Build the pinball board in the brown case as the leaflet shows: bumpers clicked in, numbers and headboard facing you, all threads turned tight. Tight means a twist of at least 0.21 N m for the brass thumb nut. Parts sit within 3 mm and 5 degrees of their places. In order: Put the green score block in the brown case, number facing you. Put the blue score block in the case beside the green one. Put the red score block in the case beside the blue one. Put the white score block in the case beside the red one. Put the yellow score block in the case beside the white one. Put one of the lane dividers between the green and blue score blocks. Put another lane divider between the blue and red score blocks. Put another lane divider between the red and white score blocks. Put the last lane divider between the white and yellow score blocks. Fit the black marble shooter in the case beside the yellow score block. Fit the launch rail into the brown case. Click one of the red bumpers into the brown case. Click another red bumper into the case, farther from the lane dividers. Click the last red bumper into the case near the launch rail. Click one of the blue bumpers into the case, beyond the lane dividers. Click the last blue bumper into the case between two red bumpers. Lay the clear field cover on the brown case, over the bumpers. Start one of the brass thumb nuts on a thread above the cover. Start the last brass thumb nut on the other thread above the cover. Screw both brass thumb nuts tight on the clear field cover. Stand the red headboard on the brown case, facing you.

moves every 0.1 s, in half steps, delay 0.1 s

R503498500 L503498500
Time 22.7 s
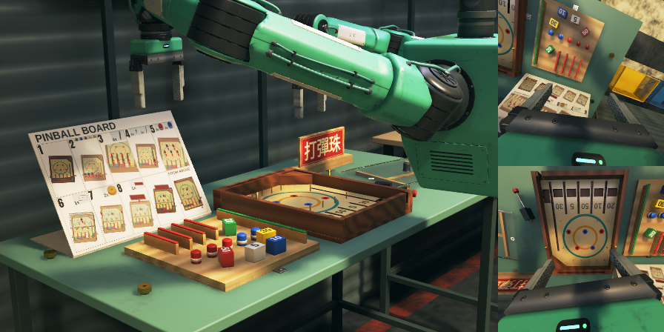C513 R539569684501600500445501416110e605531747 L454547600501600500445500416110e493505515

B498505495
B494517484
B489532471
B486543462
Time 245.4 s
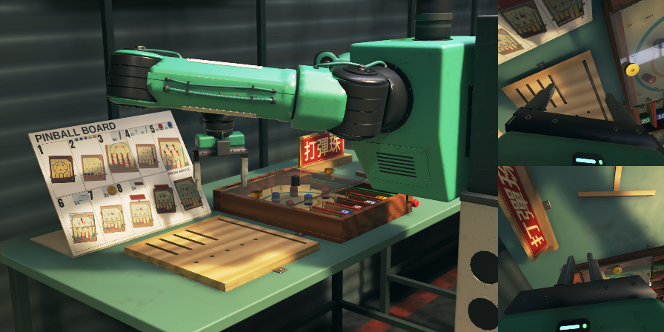C513 R558597760501600499569498428025e649553747 L480606643501600500596499528110e450529560

R504502635502494501500 L405500408500464500500
R503500629503494499500 L404498410500464500500
R505500616 L405498411499464502500e520506405
R503502586503496499500 L408498411499464502500
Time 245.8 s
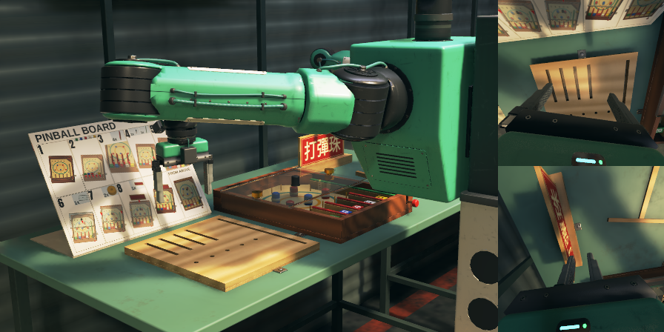C513 R559597788501600499572498431025e643552748 L459606624501600500585499553110e451532535

R503508557 L412498416499466502500
R500512529 L428500428500472500500
R501516510 L444500446500478500500
L468498469499486502500
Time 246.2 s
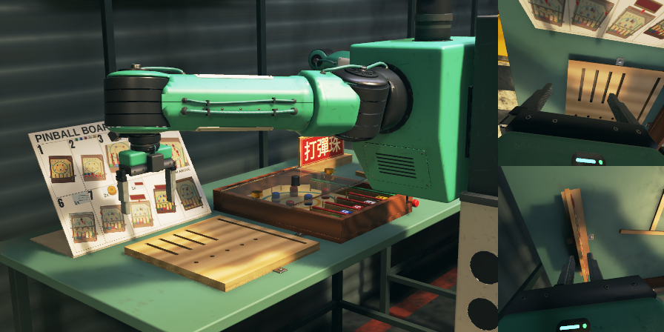C513 R559599799501600499573498432025e636552748 L442606608501600500571499571110e456534518

L486498486499494502500
hold
hold
R501500498 L501498498
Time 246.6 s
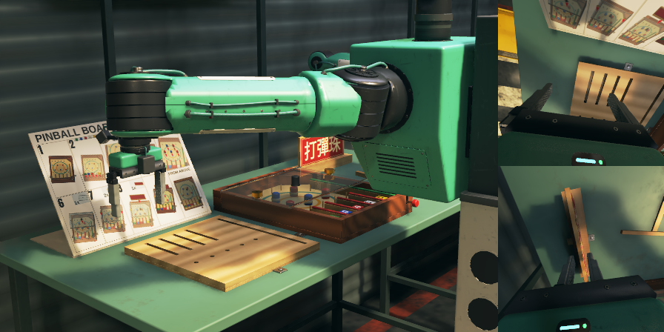C513 R559600799502600500573499432025e636552748 L439606605500600500567500574110e458535514

hold
hold
hold
L503498499
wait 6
R501502498501500503500
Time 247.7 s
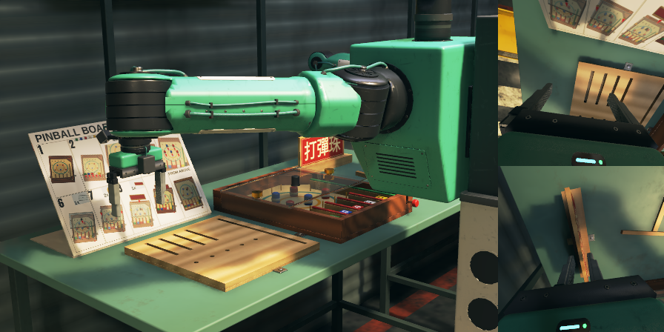C513 R559600799502600500573499432025e636552748 L439606605500600500567500574110e458535514

R501510498
R501524498502500501500
R501532498
R501526498
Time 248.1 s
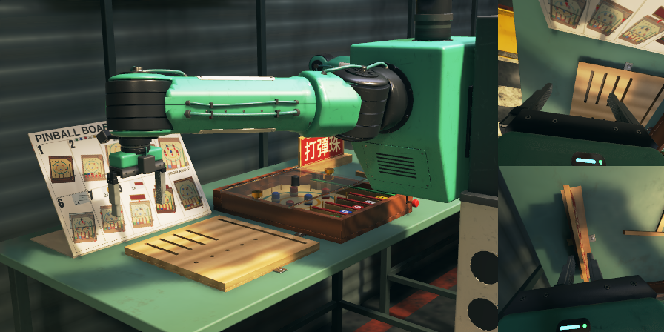C513 R559604799501600500573500432025e637553748 L439606605500600500567500574110e458535514

R503514499
hold
hold
R501498498500500500475
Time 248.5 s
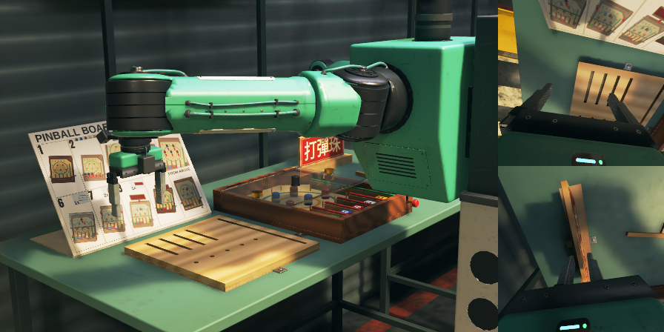C513 R559607799501600500573500432025e637555748 L439606605500600500567500574110e458535515

hold
hold
hold
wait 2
R501488498
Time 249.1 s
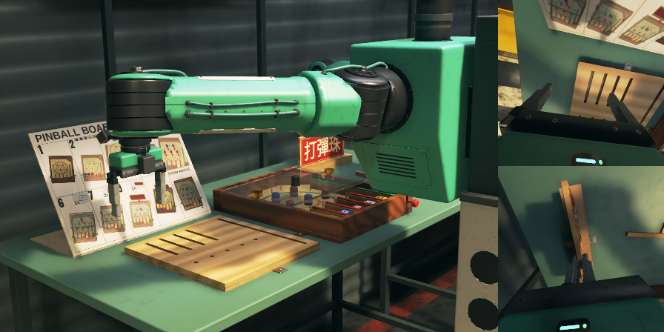C513 R559607799501600500573500432007e637555748 L439606605500600500567500574110e458535515

R501478498
R502456497
R502436494
R492424483
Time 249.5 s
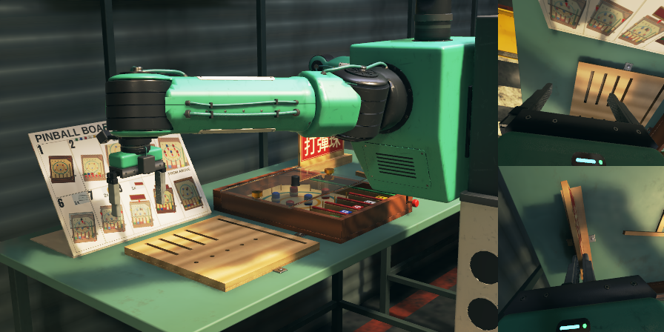C513 R559601799501600500573500432007e637553748 L439606605500600500567500574110e458535514

R480428468e490472501
R461450439e482480502
R445476413
R432494393
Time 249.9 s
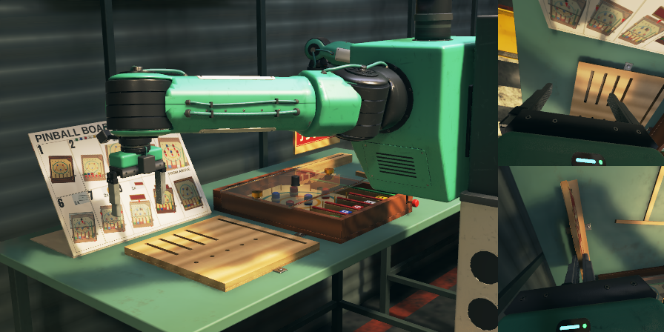C513 R553589790501600501573500432007e636548748 L439606605500600500567500574110e458535515

R423496384
R422498379
R422498379
R423498380
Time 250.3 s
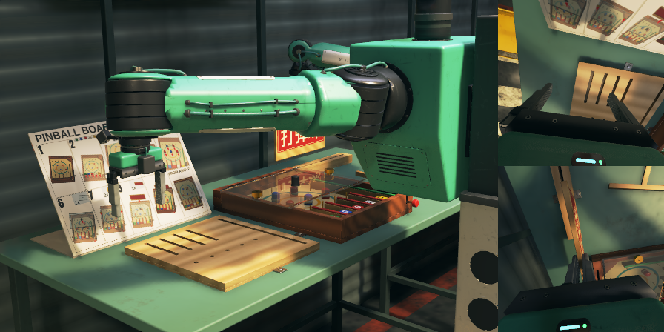C513 R537589766501600501573500432007e629550748 L439606605500600500567500574110e458535515

R423498380
R423498380
R422498382e416500483
R426498384
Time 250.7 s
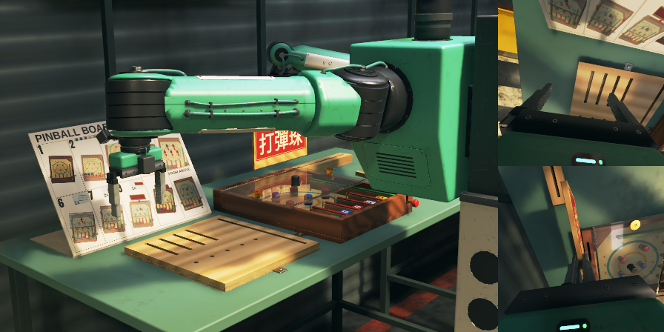C513 R520589741501600501573500432007e614552746 L439606605500600500567500574110e458535515

R430498389
R442502409
R459504435
R480508465
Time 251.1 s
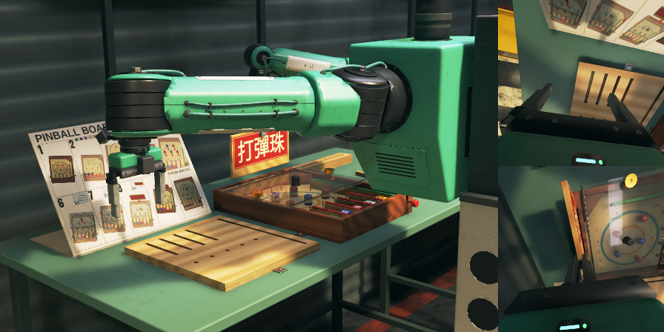C513 R506590720501600501573500432007e596551742 L438606605500600500567500574110e458535515

R493512486
hold
R503502499
hold
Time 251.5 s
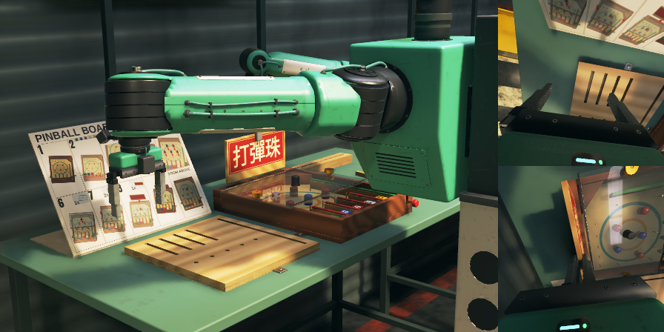C513 R504592717501600501573500432007e593553740 L439606605500600500567500574110e458535515

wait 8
R502502501
R502506501498500499500
R503514502
R504518501
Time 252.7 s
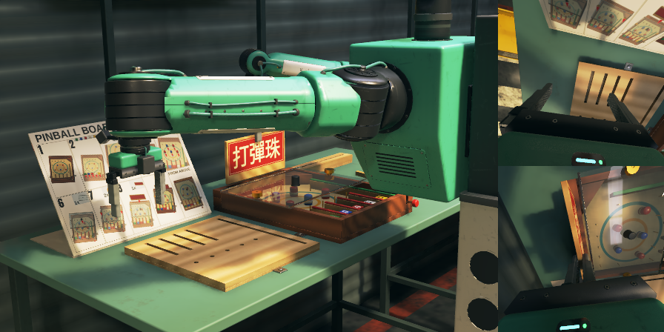C513 R504593717501600500573500432007e593553740 L439606605500600500567500574110e458535514

R503522499
R503520499
R503518499
R503512499
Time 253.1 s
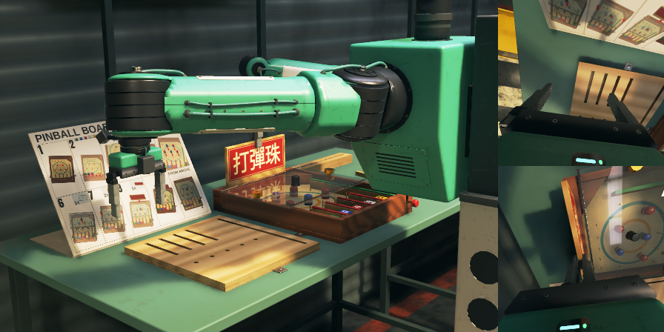C513 R504597717501600500573499432007e593555740 L439606605500600500567500574110e458535514

hold
hold
hold
R503498499500500500511
hold
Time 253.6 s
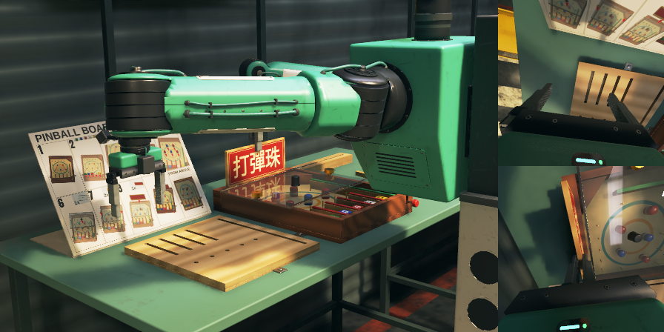C513 R504599717501600500573499432007e593556740 L439606605500600500567500574110e458535514

hold
hold
R503496502
R504490501
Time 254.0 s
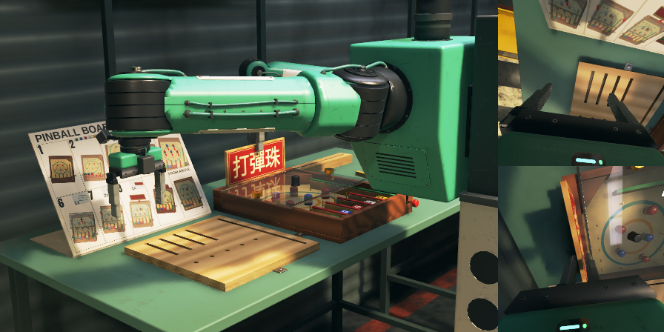C513 R504599717501600500573499432018e593556740 L439606605500600500567500574110e458535514

R504476501
R506456502
R517452507
R538462515
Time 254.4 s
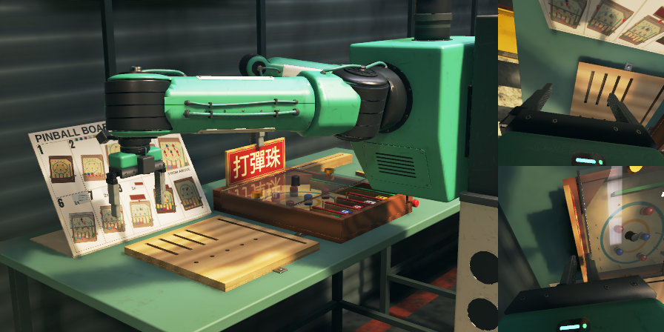C513 R504594717501600500573499432018e593554740 L438606605500600500567500574110e458535514

R566478527
R595492541
R613500551500500500540
R621500553500500500540
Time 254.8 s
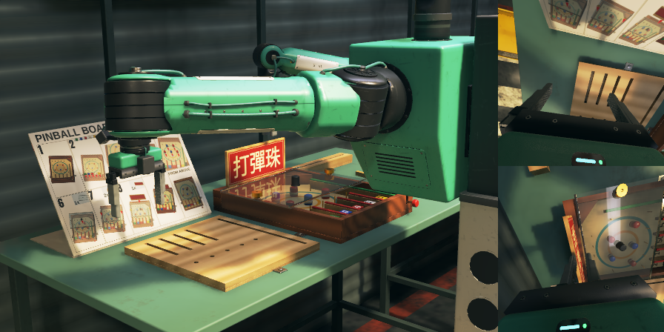C513 R517589722501600500573499432018e605552744 L438606605500600500567500574110e458535515

R623500553500500500540
R625502554500500500540
R623502553500500500540
R622502552500500500528
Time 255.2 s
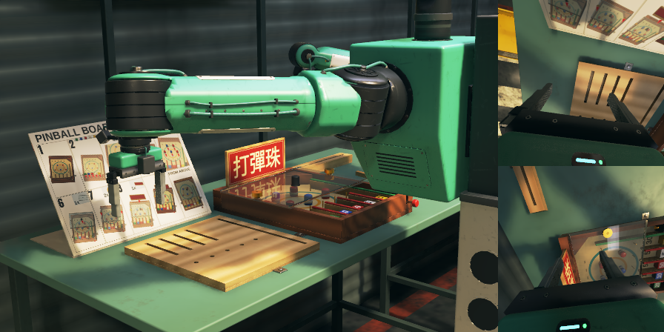C513 R542590734500600500573500432082e632553748 L439606605500600500567500574110e458535514

R609502548
R589500540
R562500526
R534498513
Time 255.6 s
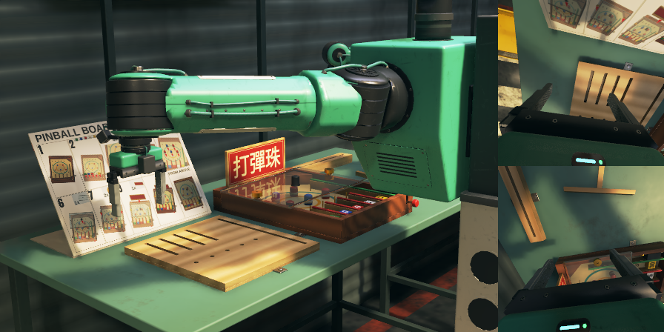C513 R564590744500600500573500432110e656551746 L439606605500600500567500574110e458535515

R514498504
hold
hold
hold
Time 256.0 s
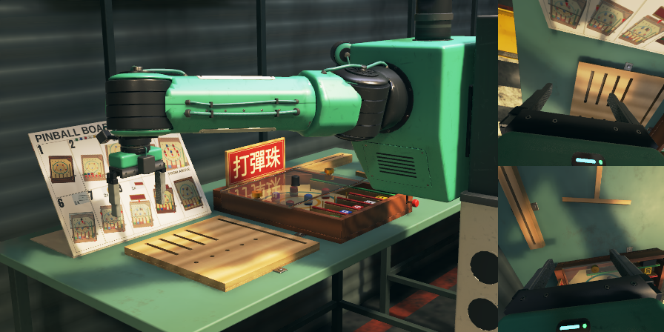C513 R569590746500600500573500432110e660551744 L439606605500600500567500574110e458535515

hold
hold
hold
hold
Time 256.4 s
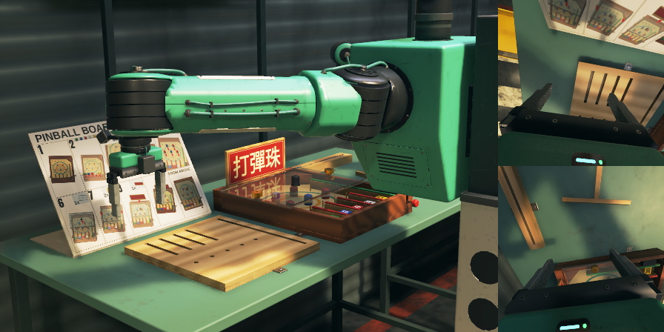C513 R569590745500600500573500432110e660551744 L439606605500600500567500574110e458535515

hold
hold
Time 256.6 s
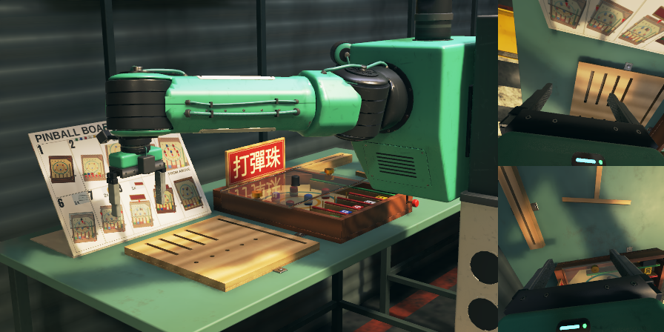C513 R569590745500600500573500432110e660551744 L439606605500600500567500574110e458535515

hold
hold
hold
hold
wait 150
done
